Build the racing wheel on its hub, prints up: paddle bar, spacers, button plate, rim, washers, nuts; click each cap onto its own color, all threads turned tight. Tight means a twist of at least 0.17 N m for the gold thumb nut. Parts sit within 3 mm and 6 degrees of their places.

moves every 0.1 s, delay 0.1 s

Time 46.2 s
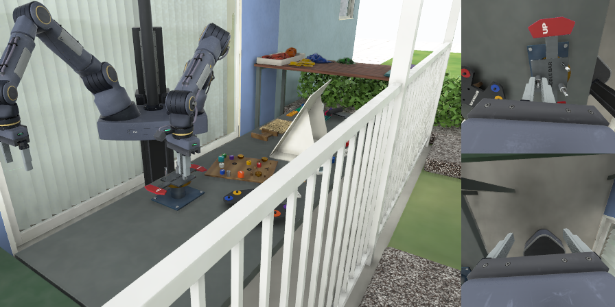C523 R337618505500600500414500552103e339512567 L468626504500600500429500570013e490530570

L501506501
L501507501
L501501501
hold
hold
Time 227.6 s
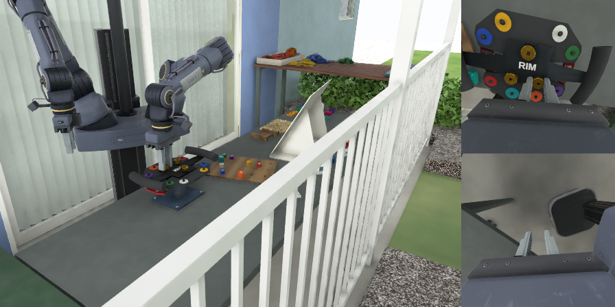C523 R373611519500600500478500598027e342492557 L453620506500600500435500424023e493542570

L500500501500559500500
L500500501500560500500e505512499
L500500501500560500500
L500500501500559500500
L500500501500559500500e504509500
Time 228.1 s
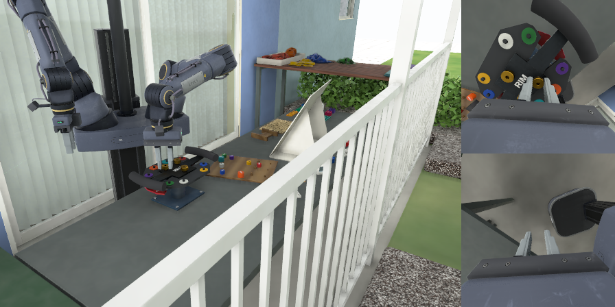C523 R373611519500600500478500598027e342492557 L453620506500600500404500529023e496547570

L500500501500559500500
L500500501500559500500
L500500501500559500500e503508500
L501500501500559500500
L501500501500559500500e503508500
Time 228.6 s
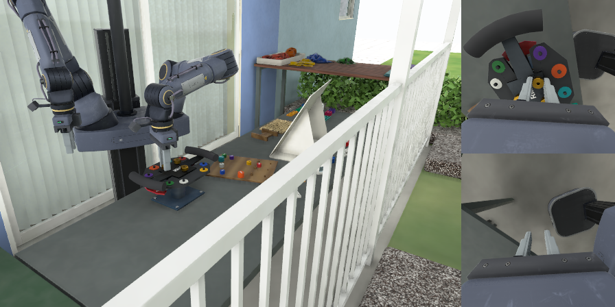C523 R373611519500600500478500598027e342492557 L452620506500600500477500597023e497551570

L501500501500559500500
L501500501500559500500e502507500
L501500501500559500500
L501500501500559500500e502507500
L500500501500559500500
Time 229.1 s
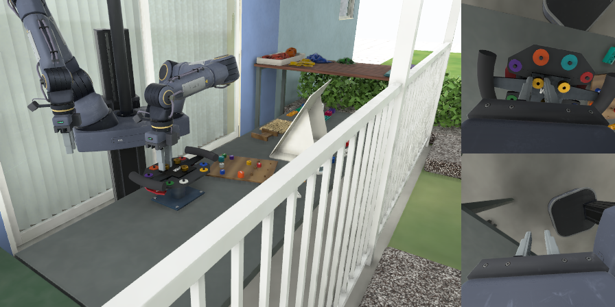C523 R373611519500600500478500598027e342492557 L453620507500600500573500569023e498555569

L500501501500490500500
hold
hold
hold
L500501501500500500500
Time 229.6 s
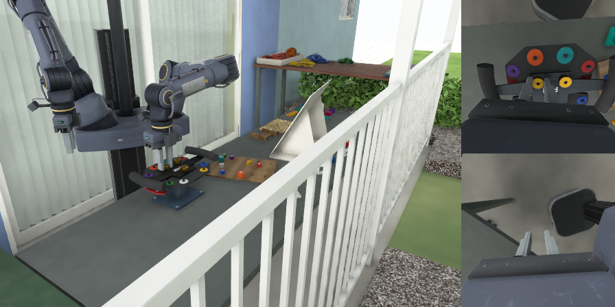C523 R373611519500600500478500598027e342492557 L453620506500600500566500575023e498554570

L500501501500501500500
L500501501500508500500e501504500
L500501501500514500500
L500501501500513500500
hold
hold
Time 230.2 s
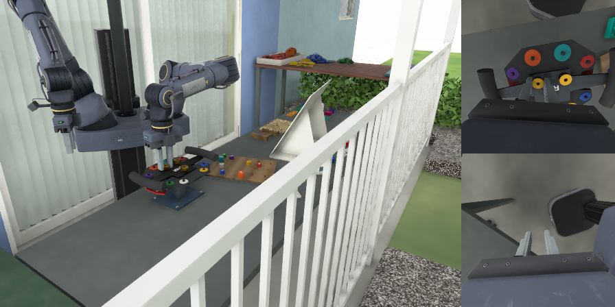C523 R373611519500600500478500598027e342492557 L453620507500600500576500565023e498555569

hold
L500501501500501500510
hold
hold
hold
L500500501
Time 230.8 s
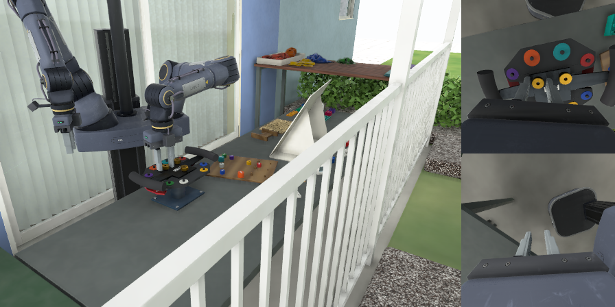C523 R373611519500600500478500598027e342492557 L453621506500600500576500565033e498555569

hold
L500497502
L500492502500499500500
L506486506500495500500
L515482512500488500500
L528485521499479499494e521486525
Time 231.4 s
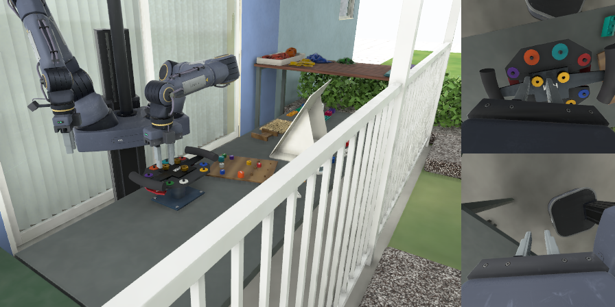C523 R373611519500600500478500598027e342492557 L455615509500600500571500570033e500551572

L539493530500470500500e529489535
L547499535500465500500e531488542
L549500536500463500500e528487545
L548500536500463500500e524486546
L549501536500462500500e521486548
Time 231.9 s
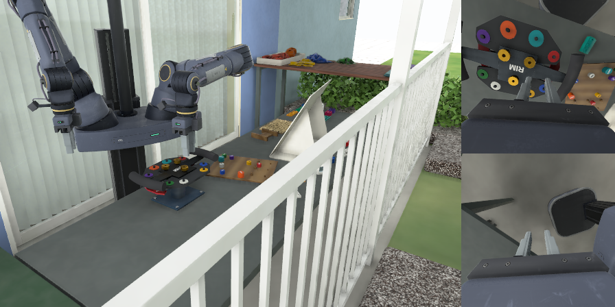C523 R373611519500600500478500598027e342493557 L475613523500600500526500596027e514545594

L548503536501463500500e517487547
L547506536501463500500e513489545
L546510534500464500500e510491543
L545516534500464500500e508494540
L545521534500463500500e507498537
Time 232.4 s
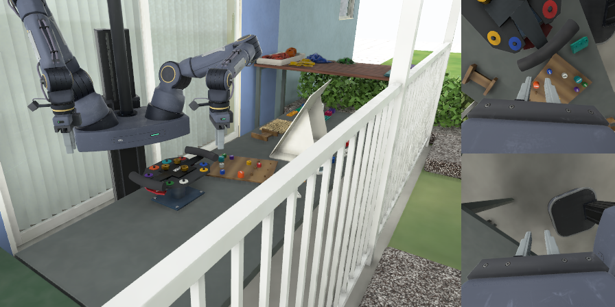C523 R373611519500600500478500598027e342492557 L499616541500600500462500592027e521541617

L544522533500464500500e505500533
L544523533500464500500e503501531
L545523533500464500500e502501529
L542523531500467500500e502503524
L535523526500474500500e503507518
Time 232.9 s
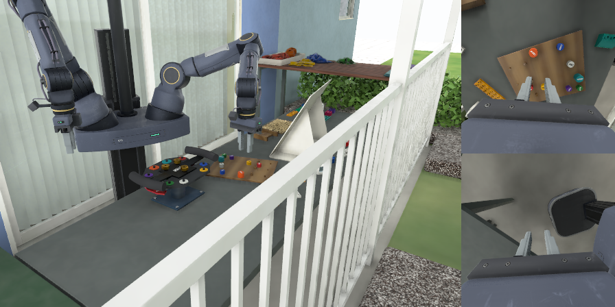C523 R374611519500600500478500598027e342492557 L522627558499600500414500551027e523542632

L525521519500482500500
L514515511500491499500
L505509505
L501504502
L499501501500500500500
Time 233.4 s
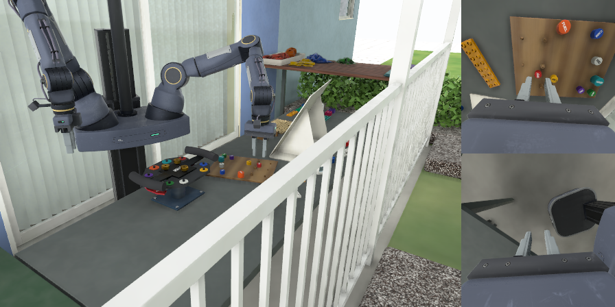C523 R374611519500600500478500598027e342492557 L531635565500600500405500531027e524544636

hold
L499500500
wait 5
L498500500
L498500499
hold
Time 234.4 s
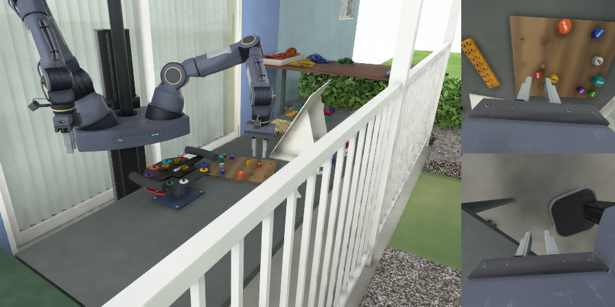C523 R374611519500600500478500598027e342492557 L531635565500600500405500531027e524544636

hold
hold
L499507501
L499514500
L499521500
L499523500
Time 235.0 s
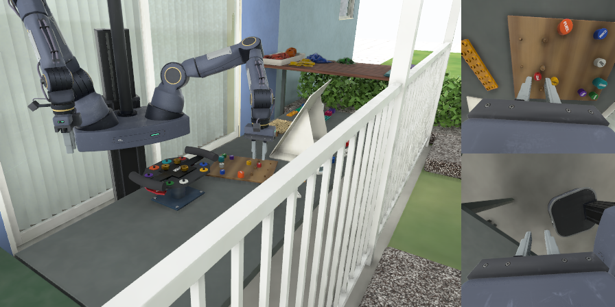C523 R374611519500600500478500598027e342492557 L531640565500600500405500531027e525547634

L499519501
L499511501e502508499
L499505500
hold
hold
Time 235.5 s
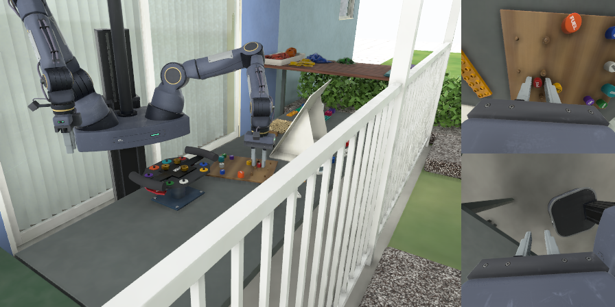C523 R374611519500600500478500598027e342492557 L531645565500600500405500531027e526551634

hold
L499500501500500500473
hold
hold
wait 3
L500497500
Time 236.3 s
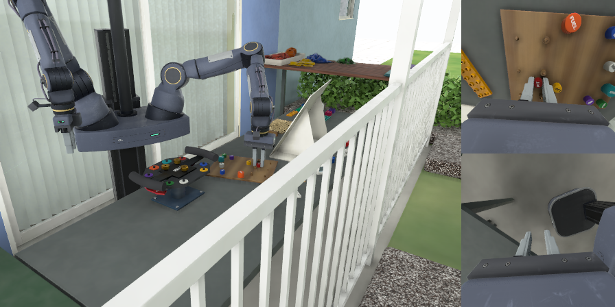C523 R374611519500600500478500598027e342492557 L531645565500600500405500531017e526551634

L500491500
L498481500
L494470499
L485464494e493478500
L472467487e493480493
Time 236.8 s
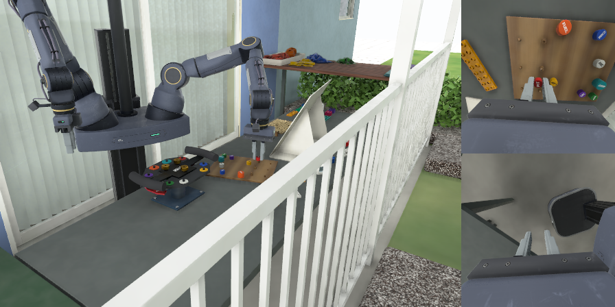C523 R374611519500600500478500598027e342492557 L529634564500600500405500531017e523543635

L461474481e493482485
L454477477e493484478
L450479476e493487475
L450480476e492488473
L449480476e491490470
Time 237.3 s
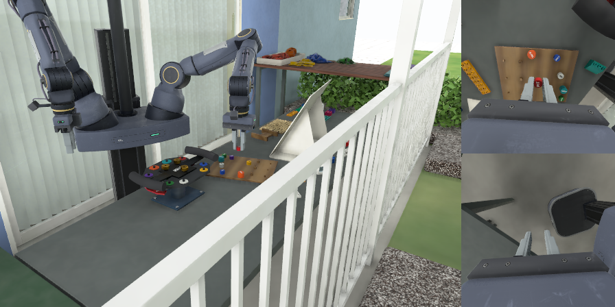C523 R374611519500600500478500598027e342493557 L504620551500600500405500531017e520536624

L448480475e490491468
L448481475e489493465
L448484475e487495463
L448489475e485497460
L447494475e483501458
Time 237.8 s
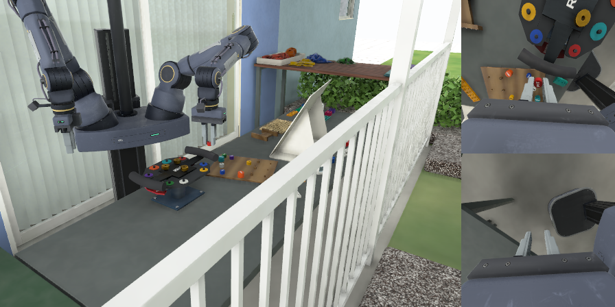C523 R374611519500600500478500598027e342493557 L478612537500600500405500531017e514533605

L450498476e482503459
L456503479e483505463
L468506485e487505473
L482508492
L493506498
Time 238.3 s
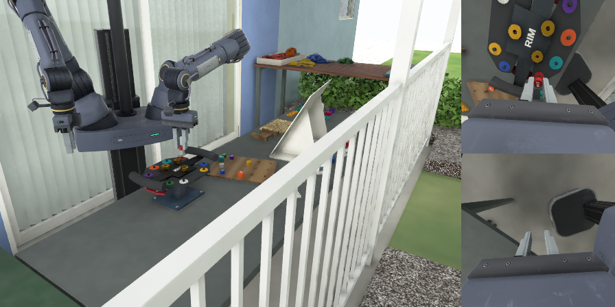C523 R373611519500600500478500598027e342492557 L461614529500600500405500531017e507535589

L498503500
hold
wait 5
L500501502
hold
hold
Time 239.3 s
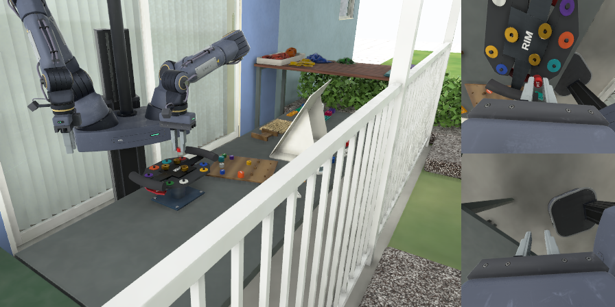C523 R373611519500600500478500598027e342492557 L461614529500600500405500531017e507536589

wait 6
L501504503
L502507505
L503511507
L504512507
L503512505
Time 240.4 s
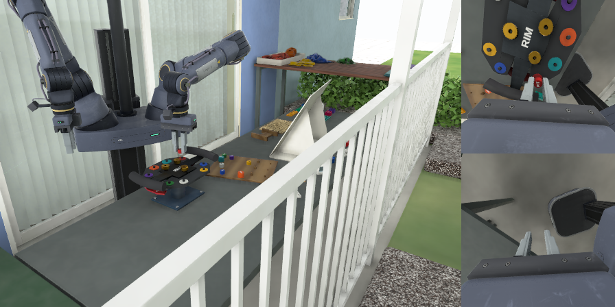C523 R373611519500600500478500598027e342492557 L462617531500600500405500531017e508536590

L501510503
L499508501
L499505501
L500503501
hold
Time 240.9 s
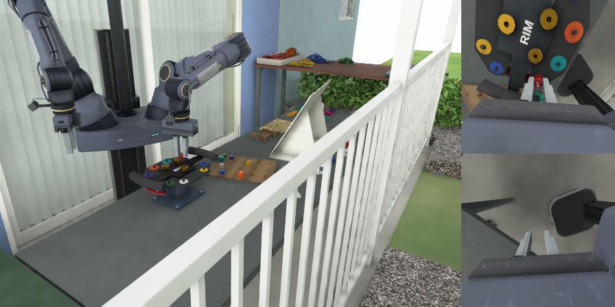C523 R373611519500600500478500598027e342492557 L462621531500600500405500531017e508538589

L500501501
hold
L500501501
L500504501
L500506501
L500508501
L500511501
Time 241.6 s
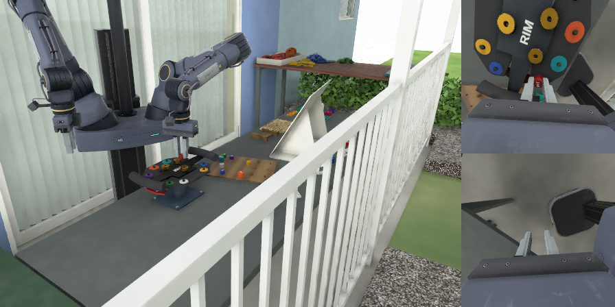C523 R373611519500600500478500598027e342492557 L462621531500600500405500531017e508538589

L500514501
L500515501
L500517501
L500518501
hold
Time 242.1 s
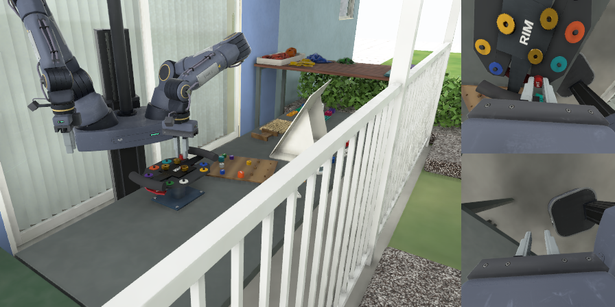C523 R373611520500600500478500598027e342492557 L462622531500600500405500531017e508538588

hold
L500503500
L500504501
L500502501
L500501501499500500510
L500500501500500500508
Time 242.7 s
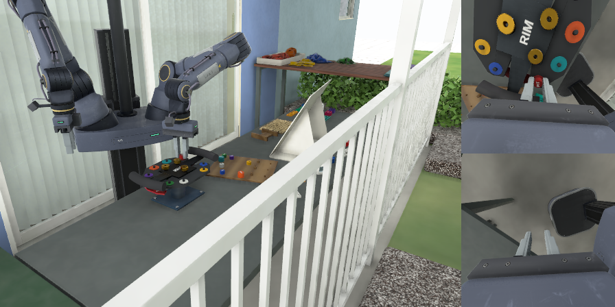C523 R373611519500600500478500598027e342493557 L462622531500600500405500531017e508538589

hold
hold
L499500501
L499496501
L500489501
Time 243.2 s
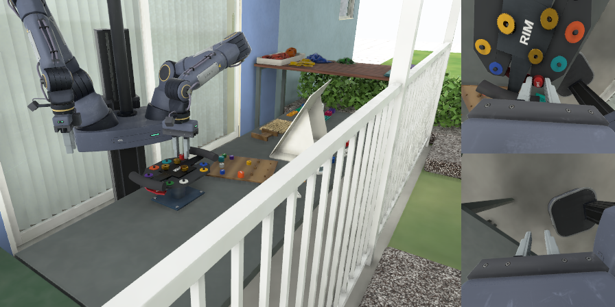C523 R373611519500600500478500598027e342492557 L462620531500600500405500531025e508537589

L503480503
L508475506e502486515
L519481513e508488524
L530490520e512491532
L539500526500500499500e515493539
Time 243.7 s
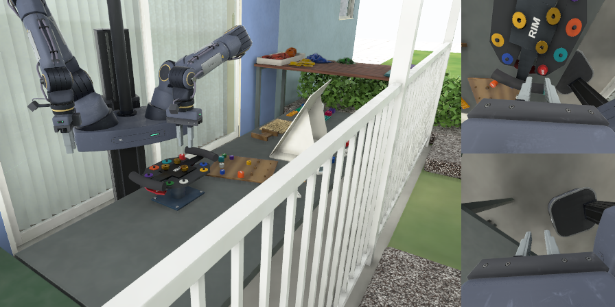C523 R373611519500600500478500598027e342492557 L469612536500600500405500531025e511531599

L543505529e515495542
L546510530e514497542
L545514529e512499540
L544519529500500500500e510502538
L542521528e508504535
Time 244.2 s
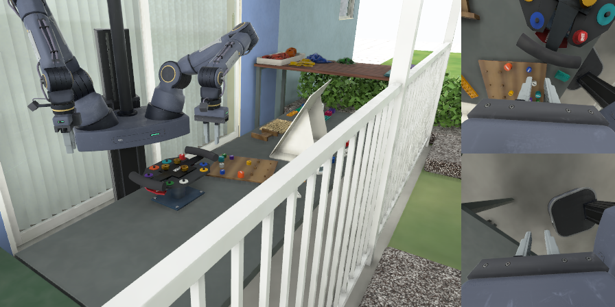C523 R374611519500600500478500598027e342492557 L494618552500600500405500531025e517531619

L543522528e507506533
L542521528e506506530
L542522528e506509529
L540522527
L536522523
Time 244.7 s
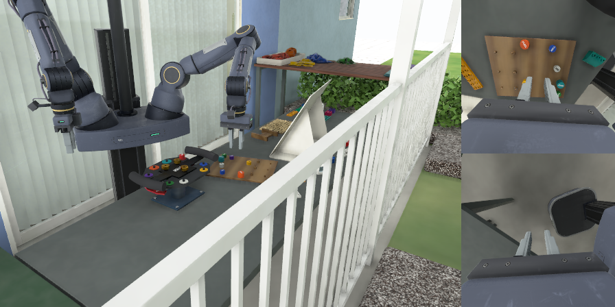C523 R374611519500600500478500598027e342492557 L513628565500600500405500531025e520535635

L527520518
L517517512
L508512506
L502505502
hold
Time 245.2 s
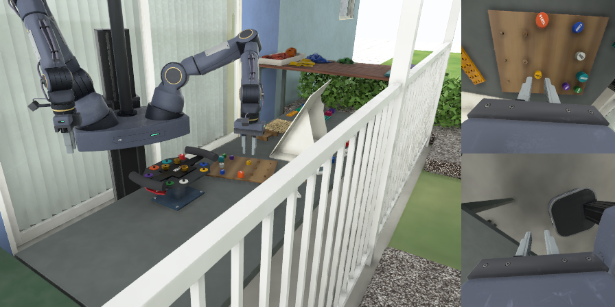C523 R374611519500600500478500598027e342492557 L522635570500600500405500531025e522539639

hold
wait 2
L499507501
L499514501
L499521501e506515498
L500524501e506516497
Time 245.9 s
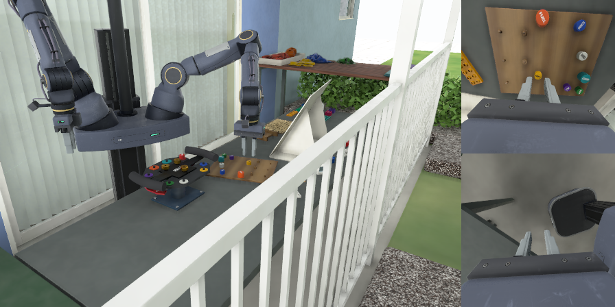C523 R374611519500600500478500598027e342492557 L522639570500600500405500531025e523542638

L500520502
L500512501
L499505500
L499502500
hold
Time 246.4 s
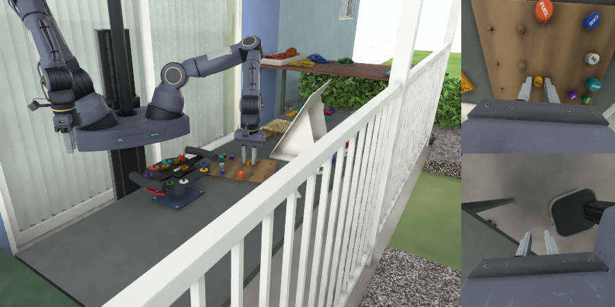C523 R374611519500600500478500598027e342492557 L522645571500600500405500531025e524546637

hold
L499500501500500500475
hold
hold
hold
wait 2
